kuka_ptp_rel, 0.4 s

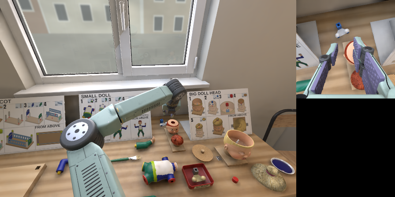R joints -63 99 76 104 106 84 -58, 826 118 172, 52 15 -84, 28 -96 0, 30. Torso joints 567. Base. Head 20 28. Camera 242 31 575, 83 30 -47, 34 -94 0

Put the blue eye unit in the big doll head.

PTP_REL {A1 4.37, A2 0.00, A3 3.54, A4 -6.28, A5 3.90, A6 0.26, A7 -5.49}
